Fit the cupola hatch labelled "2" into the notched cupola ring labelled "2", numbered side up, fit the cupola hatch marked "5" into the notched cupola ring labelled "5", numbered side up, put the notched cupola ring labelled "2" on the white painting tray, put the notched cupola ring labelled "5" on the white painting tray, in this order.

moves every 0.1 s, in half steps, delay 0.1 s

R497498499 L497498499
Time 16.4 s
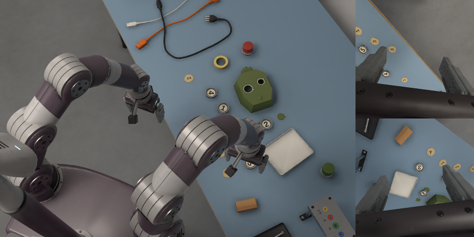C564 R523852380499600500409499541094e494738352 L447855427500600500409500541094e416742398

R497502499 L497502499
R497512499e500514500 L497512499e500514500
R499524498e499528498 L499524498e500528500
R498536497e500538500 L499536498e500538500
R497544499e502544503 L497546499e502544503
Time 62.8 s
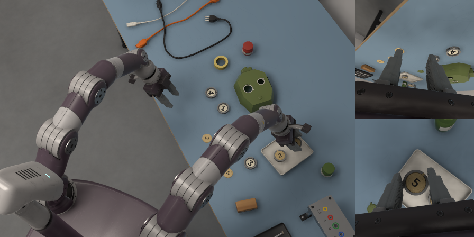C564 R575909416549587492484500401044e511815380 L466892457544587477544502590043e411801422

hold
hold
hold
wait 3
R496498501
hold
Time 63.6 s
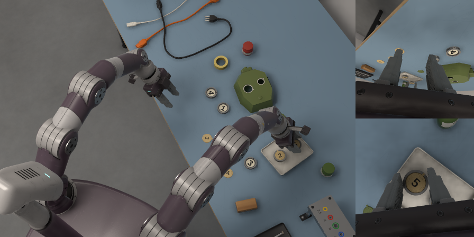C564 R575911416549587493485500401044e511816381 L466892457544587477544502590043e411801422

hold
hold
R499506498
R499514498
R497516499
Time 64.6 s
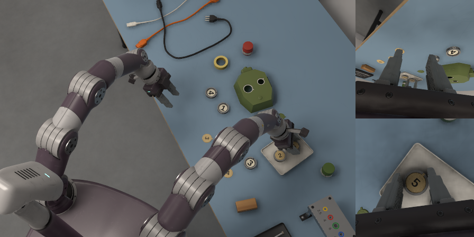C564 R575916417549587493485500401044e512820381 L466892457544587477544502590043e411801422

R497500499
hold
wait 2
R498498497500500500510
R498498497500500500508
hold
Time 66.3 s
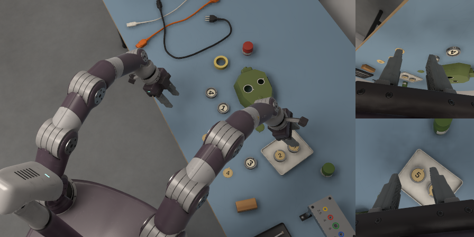C564 R570892417549587493485501401052e506800378 L466892457544587477544502590043e411802422

R497484499
hold
hold
hold
hold
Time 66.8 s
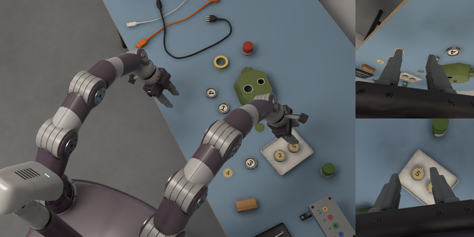C564 R570889417549587493485500401052e506799377 L466892457544587477544502590043e411801422

hold
hold
hold
hold
hold
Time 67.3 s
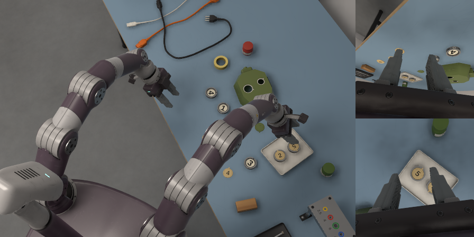C564 R570889417549587492485500401052e506799377 L466892457544587477544502590043e411801422

hold
hold
hold
hold
hold
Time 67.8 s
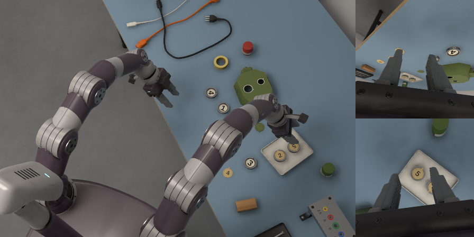C564 R570889417549587492485500401052e506799377 L466892457544587477544502590043e411801422

done
